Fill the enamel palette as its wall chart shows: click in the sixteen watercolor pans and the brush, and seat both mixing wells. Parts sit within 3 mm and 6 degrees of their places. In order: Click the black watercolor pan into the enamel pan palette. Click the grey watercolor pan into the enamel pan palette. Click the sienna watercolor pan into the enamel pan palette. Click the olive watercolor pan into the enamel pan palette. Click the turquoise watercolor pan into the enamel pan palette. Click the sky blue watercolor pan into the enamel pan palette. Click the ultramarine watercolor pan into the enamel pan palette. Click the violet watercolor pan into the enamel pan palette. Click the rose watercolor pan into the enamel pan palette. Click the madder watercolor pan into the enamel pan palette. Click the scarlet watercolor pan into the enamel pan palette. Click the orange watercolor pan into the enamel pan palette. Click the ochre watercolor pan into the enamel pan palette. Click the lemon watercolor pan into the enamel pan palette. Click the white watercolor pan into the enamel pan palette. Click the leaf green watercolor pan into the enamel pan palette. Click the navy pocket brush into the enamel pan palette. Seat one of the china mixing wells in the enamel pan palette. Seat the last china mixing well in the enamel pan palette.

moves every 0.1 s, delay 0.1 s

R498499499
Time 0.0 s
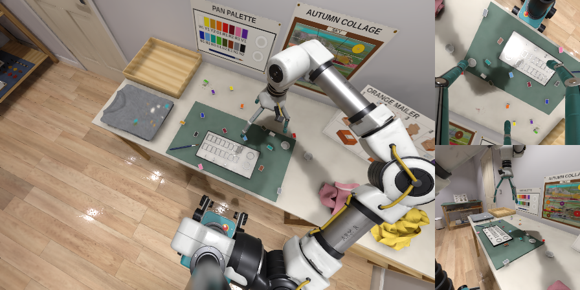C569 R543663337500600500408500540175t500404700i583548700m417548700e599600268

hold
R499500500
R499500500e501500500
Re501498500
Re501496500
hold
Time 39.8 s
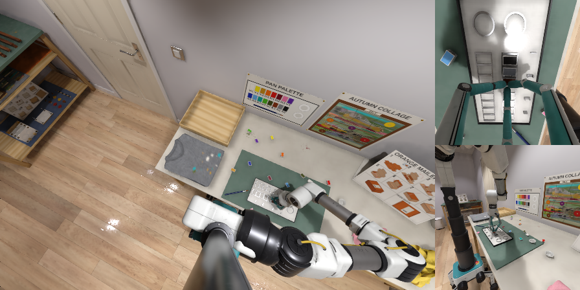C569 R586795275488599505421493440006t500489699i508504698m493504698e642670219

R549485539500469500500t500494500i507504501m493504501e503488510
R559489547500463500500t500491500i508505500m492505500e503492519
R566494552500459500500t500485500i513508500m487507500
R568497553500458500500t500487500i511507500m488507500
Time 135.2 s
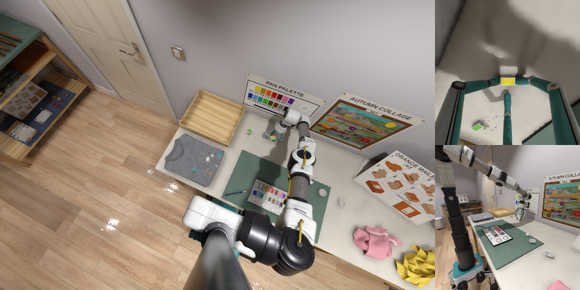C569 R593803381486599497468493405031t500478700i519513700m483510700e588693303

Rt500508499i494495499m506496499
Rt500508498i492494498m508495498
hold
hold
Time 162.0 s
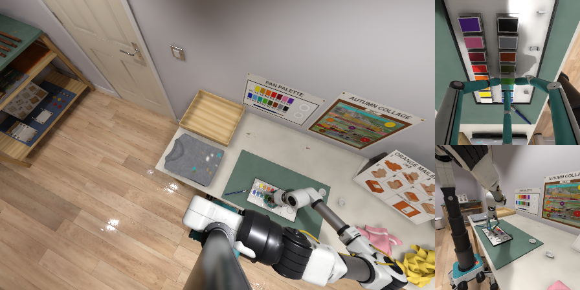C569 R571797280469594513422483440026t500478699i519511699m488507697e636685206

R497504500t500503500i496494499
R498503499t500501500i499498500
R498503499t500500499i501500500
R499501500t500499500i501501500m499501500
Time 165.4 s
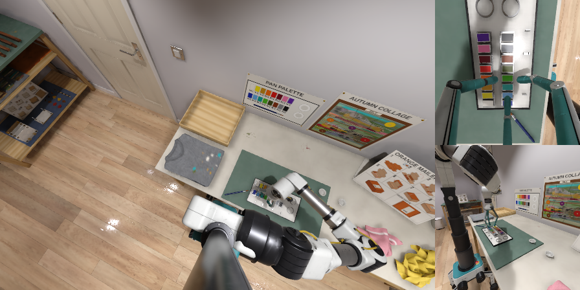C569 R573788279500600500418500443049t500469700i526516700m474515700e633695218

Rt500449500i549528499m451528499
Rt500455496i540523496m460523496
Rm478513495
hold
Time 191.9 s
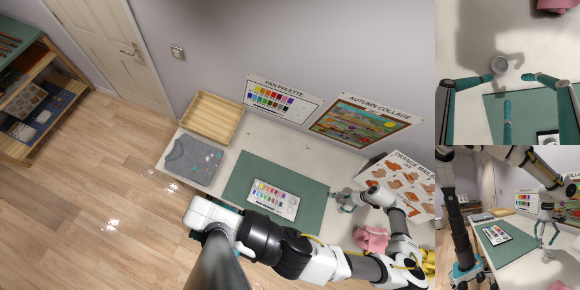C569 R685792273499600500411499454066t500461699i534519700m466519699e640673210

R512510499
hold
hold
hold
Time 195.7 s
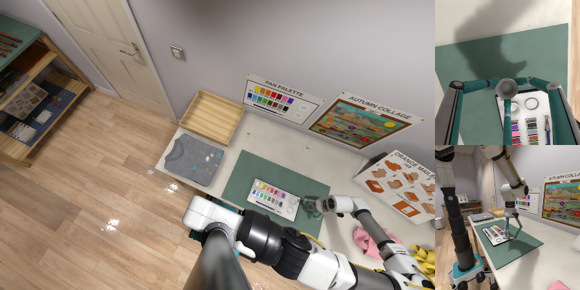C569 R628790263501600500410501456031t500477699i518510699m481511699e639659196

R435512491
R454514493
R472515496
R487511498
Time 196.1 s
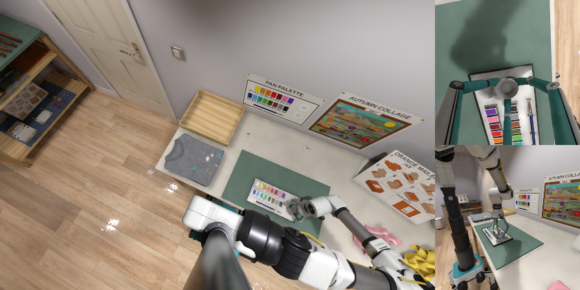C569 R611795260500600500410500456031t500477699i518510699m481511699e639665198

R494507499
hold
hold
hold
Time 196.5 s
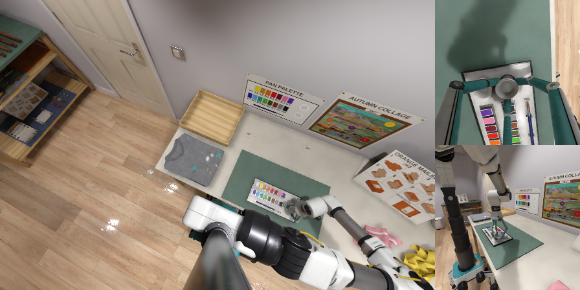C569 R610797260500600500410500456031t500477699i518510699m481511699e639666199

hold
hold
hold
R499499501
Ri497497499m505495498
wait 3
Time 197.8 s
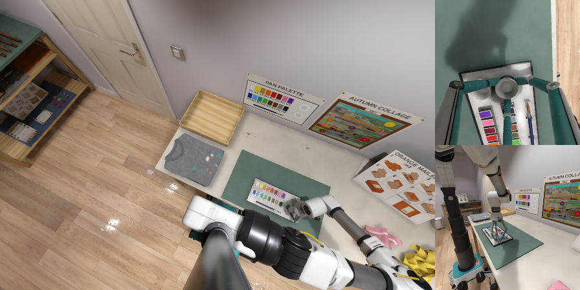C569 R610799260500600500410500456031t500477699i518510699m481511699e639668200

R499503499t500499500i501500500m499500500
Rt500498500i501500500m499501500
R498498499t500498500i502501500m499501500
R498497500t500498500i503501500m498501500
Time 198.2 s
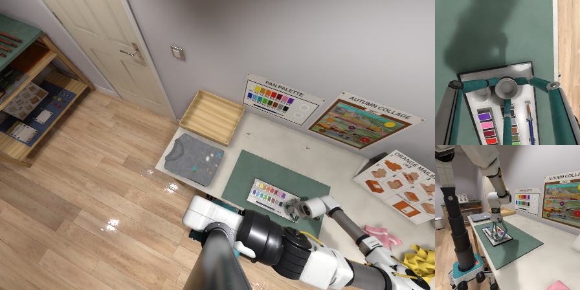C569 R610800260500600500410500456035t500475699i519511699m479512699e639668200

R498494500t500495500i507504500m495503500
R499489500t500492500i508505500m493504500
R499485499
R499487500
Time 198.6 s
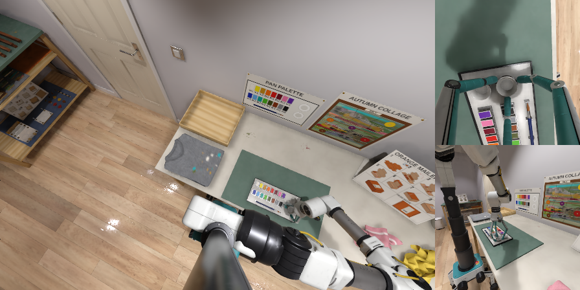C569 R610797260500600500410500457051t500467699i527516699m473516699e639667199

R498492500i501501500
Rm499500500
hold
hold
R501493499t500494500i506503500m494503500
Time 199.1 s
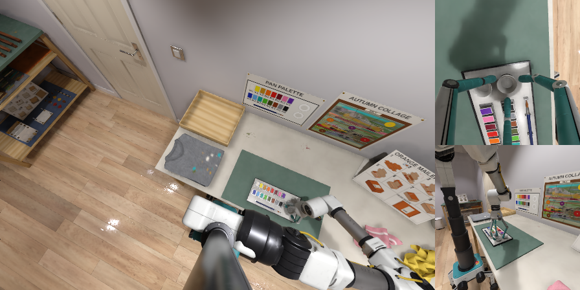C569 R610796260500600500410500456053t500466699i528516699m471516699e639666198

R506487497t500492500i508504500m493504500
R516474495m494504500
R525463492
R533455489
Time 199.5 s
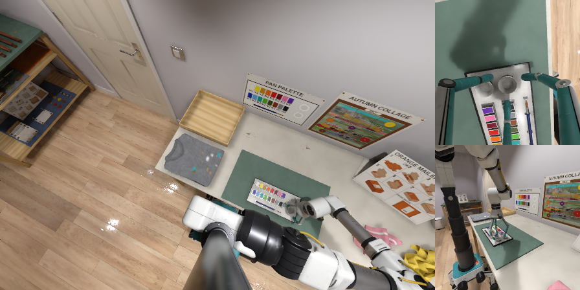C569 R612792259500600500410500456068t500459699i535520699m465520699e639662197

R535454488
R530461490
R521472493
R511484496
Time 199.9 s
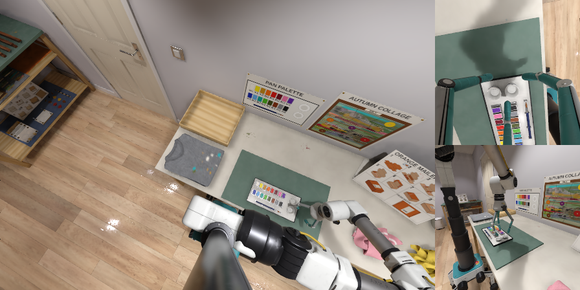C569 R624778256500600500410500456070t500459699i536520699m464521699e637647190

hold
hold
hold
hold
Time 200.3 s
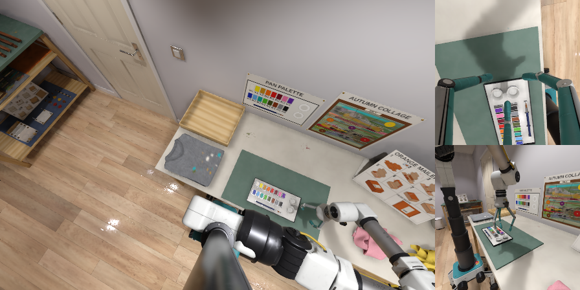C569 R627774255500600500410500456070t500459699i536520699m464521699e636643189

hold
hold
hold
hold
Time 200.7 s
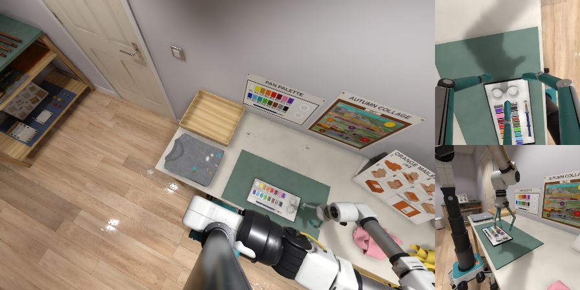C569 R627774255500600500410500456070t500459699i536520699m464521699e636643189

hold
hold
hold
hold
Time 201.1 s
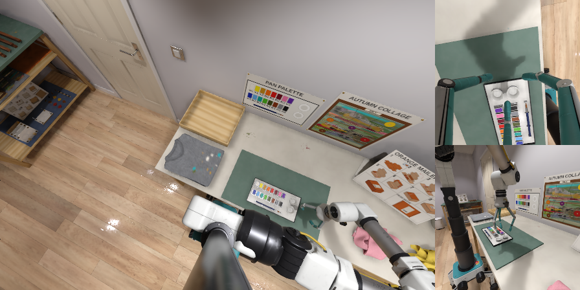C569 R627774255500600500410500456070t500459699i536520699m464521699e636643189

done
